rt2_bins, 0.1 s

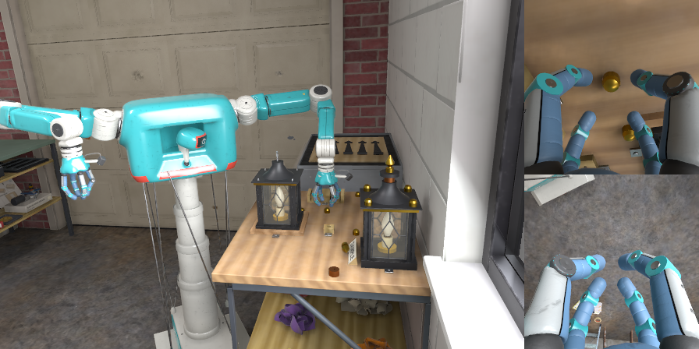R 317 -377 226, 0 0 -100, 40 -92 0, 22, tips 0 -18 123, 18 0 124, 0 18 124, -17 0 123. L 341 485 49, 0 1 -100, 100 3 0, 54, tips 0 33 123, 34 0 123, 0 -34 123, -34 0 123. Base. Camera 1685 -244 645, -90 32 -30, 35 94 -6

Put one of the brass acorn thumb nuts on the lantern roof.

0 128 128 128 128 128 128 210 128 128 128 128 128 128 128 128 128 128 128 128 128 128 125 128 128 128 158 128 124 128 124 128 128 128 132 128 131 128 128 128 128 128
